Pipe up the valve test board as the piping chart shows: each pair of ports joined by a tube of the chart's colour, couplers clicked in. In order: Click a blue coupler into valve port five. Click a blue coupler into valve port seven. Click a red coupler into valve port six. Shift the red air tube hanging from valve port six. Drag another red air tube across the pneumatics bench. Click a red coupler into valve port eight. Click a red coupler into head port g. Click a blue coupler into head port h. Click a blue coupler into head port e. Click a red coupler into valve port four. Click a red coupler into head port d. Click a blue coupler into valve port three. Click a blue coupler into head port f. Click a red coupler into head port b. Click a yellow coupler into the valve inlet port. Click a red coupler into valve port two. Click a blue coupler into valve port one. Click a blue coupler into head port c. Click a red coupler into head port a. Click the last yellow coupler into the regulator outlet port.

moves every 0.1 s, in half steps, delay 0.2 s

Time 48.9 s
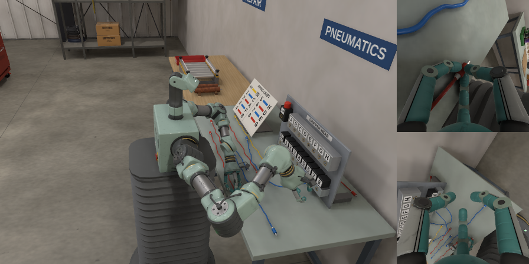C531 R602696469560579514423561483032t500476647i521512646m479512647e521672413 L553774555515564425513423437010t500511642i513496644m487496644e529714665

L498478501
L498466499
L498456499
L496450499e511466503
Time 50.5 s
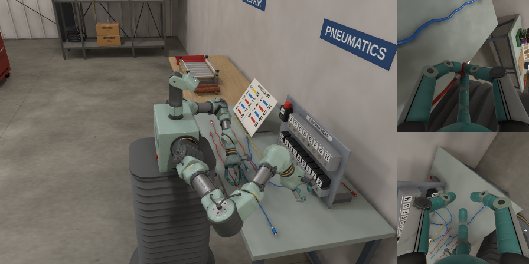C531 R602696469560579514423561483032t500476647i521512646m479512647e521672413 L554759553516565426514424437010t500511642i513496644m487496644e533706664

L511484374523462520500
L514486371522458517500m515503493
L513484372523456515500e577486314
L517480374521454513500e563470310
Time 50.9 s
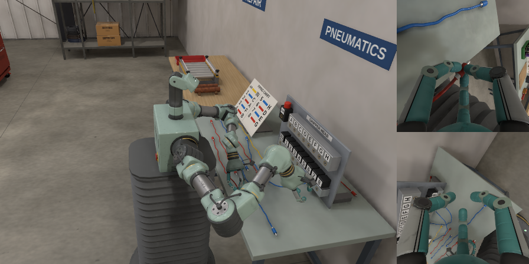C531 R603696469560579514423561483032t500476647i521512646m479512647e521672413 L556757535521575437534434432010t500511642i513496644m487495644e548707641

L524474380520454508500m515503492
L543472398519454506500
L568474428518452503500t500498499
L587490482516452501500
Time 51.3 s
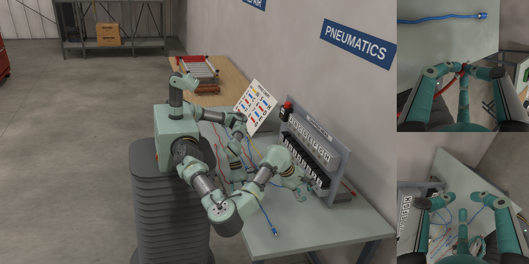C531 R602696469560579514423562483032t500476647i521512646m479512647e521672414 L560754516529583453554445437010t500511642i513496644m487495644e556702612

L598506536515452498500
L598518578512452495500e504474520
L595522602511452493500i484503492m516503492e505466533
L592520609510452488500e505452537
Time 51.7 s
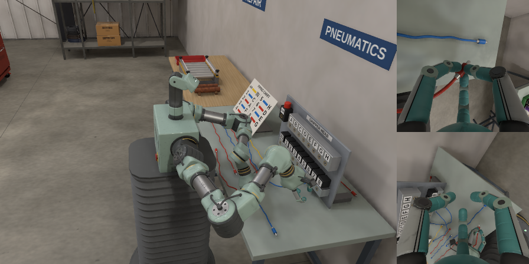C531 R602696469560579514423561483032t500476647i521512646m479512647e521672414 L575755517539587469569450448010t500511642i513496644m487495644e558697605

L589514608508452486500e505444526
L589508606507452483500e503446524
L588502604505452483500i483502491e502444521
L586496603502454480500m516502492e501456519
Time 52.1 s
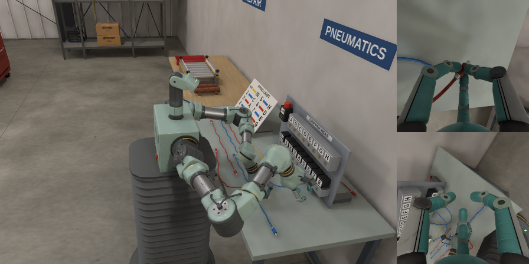C531 R602696469560579514423562483032t500476647i521512646m479512647e521672414 L590758534551585485577447465010t500511642i513496644m487495644e558689611

L585488599501454477500e500456515
L584482594497456474500e500466508
L584480588496458472500e499468502
L583480577495460469500e500476494
